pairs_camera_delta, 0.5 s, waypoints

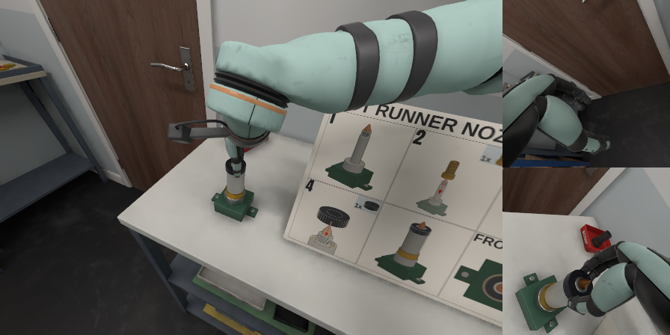R -29 -6 369, -8 75 66, -4 -66 75, 30, tips 10 18 104, 18 61 105, 4 60 105. L -438 -45 256, -8 74 66, 23 66 -71, 51, tips 13 -7 105, 18 -71 106, 3 -71 105. Base. Head -14 24. Camera 372, 8 -75 -66

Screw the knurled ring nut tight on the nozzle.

R: position x=-1 y=-1 z=+0 rotation rx=-3.0 ry=+31.0 rz=+27.3 grip=-16 thumb thumb_x=+8 thumb_y=+28 thumb_z=-9 index index_x=-1 index_y=-17 index_z=-5 middle middle_x=+0 middle_y=-10 middle_z=-3 | L: position x=+0 y=+0 z=+0 grip=-1 thumb thumb_x=+0 thumb_y=+0 thumb_z=+0 index index_x=+0 index_y=+0 index_z=+0 middle middle_x=+0 middle_y=+0 middle_z=+0 | base forward=+0 left=+0 turn_left=+0.0 | head pan=+0.1 tilt=+0.0
